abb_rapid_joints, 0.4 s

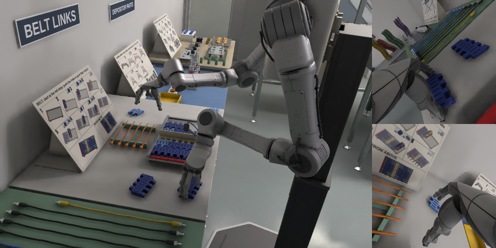R joints 27 12 -46 85 -5 -69 57, 656 -53 83, 6 1 -100, 100 -1 6, 104, tips 9 -10 133, 26 112 135, 7 113 135, -11 43 71. L joints -26 1 -25 113 -45 -101 106, 264 298 19, -1 3 -100, 6 -100 -3, 104, tips 9 10 133, 26 -113 135, 7 -112 135, -11 -44 71. Torso joints 940. Base. Camera -55 1087 729, 36 -80 -48, -90 -44 6
T_ROB_R: MoveAbsJ [27.2,12.3,-46.1,85.2,-4.8,-69.4,57.1], vmax, fine, tool0;
T_ROB_R: g_MoveTo 103.7;
T_ROB_R: Set_thumb [8.7,-10.4,132.7];
T_ROB_R: Set_index [25.9,112.2,135.0];
T_ROB_R: Set_middle [6.6,112.5,135.4];
T_ROB_R: Set_ring [-10.6,43.3,71.2];
T_ROB_L: MoveAbsJ [-26.5,1.5,-25.1,112.6,-44.6,-100.9,106.3], vmax, fine, tool0;
T_ROB_L: g_MoveTo 103.7;
T_ROB_L: Set_thumb [8.8,10.0,133.0];
T_ROB_L: Set_index [25.5,-112.7,134.7];
T_ROB_L: Set_middle [7.0,-112.1,134.8];
T_ROB_L: Set_ring [-10.9,-43.8,70.9];
Set_torso [940.1];
Set_base [0.0,0.0,0.0];

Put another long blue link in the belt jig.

T_ROB_R: MoveAbsJ [37.6,9.9,-44.8,64.8,-0.7,-62.7,62.3], vmax, fine, tool0;
T_ROB_R: Set_thumb [8.4,-10.7,132.4];
T_ROB_R: Set_index [25.9,112.9,134.4];
T_ROB_R: Set_middle [6.6,112.7,135.4];
T_ROB_R: Set_ring [-10.6,43.8,71.0];
T_ROB_L: MoveAbsJ [-26.6,1.5,-25.2,112.8,-44.6,-100.8,106.3], vmax, fine, tool0;
T_ROB_L: Set_thumb [8.3,10.0,132.9];
T_ROB_L: Set_index [25.5,-112.5,134.4];
T_ROB_L: Set_middle [7.0,-112.2,134.8];
Set_base [-0.1,0.0,0.0];
